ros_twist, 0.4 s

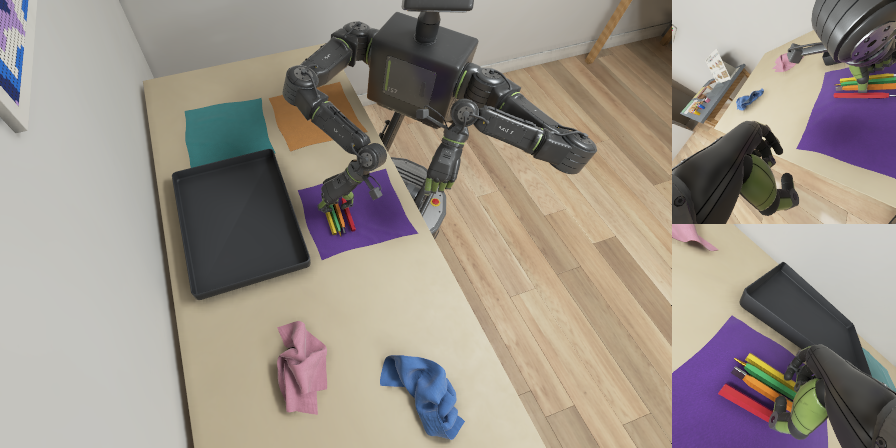R 518 -9 804, -1 1 -100, 71 -70 -1, 14, tips 17 25 106, 18 66 108, 7 44 66, -10 41 58, -22 41 53. L 369 215 905, 1 -1 -100, -99 -13 0, 17, tips 17 -24 106, 17 -69 108, 7 -44 74, -10 -40 66, -22 -39 59. Base. Camera 1107 337 1835, -45 -26 -85, -51 86 0

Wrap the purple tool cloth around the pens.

right_twist: {linear: {x: -0.059, y: -0.087, z: 0.112}, angular: {x: 0.00, y: 0.00, z: 0.20}}
right_gripper: {position: 0.015}
right_thumb: {thumb_x: -0.003, thumb_y: -0.004, thumb_z: 0.000}
right_index: {index_x: -0.003, index_y: 0.003, index_z: -0.001}
right_middle: {middle_x: -0.002, middle_y: -0.001, middle_z: 0.011}
right_ring: {ring_x: 0.000, ring_y: -0.001, ring_z: 0.013}
right_little: {little_x: 0.001, little_y: -0.004, little_z: 0.011}
left_twist: {linear: {x: 0.000, y: 0.000, z: 0.000}, angular: {x: 0.00, y: 0.00, z: 0.00}}
left_gripper: {position: 0.017}
left_thumb: {thumb_x: 0.000, thumb_y: 0.000, thumb_z: 0.000}
left_index: {index_x: 0.000, index_y: 0.000, index_z: 0.000}
left_middle: {middle_x: 0.000, middle_y: 0.000, middle_z: 0.000}
left_ring: {ring_x: 0.000, ring_y: 0.000, ring_z: 0.000}
left_little: {little_x: 0.000, little_y: 0.000, little_z: 0.000}
cmd_vel: {linear: {x: 0.000, y: 0.000}, angular: {z: 0.000}}
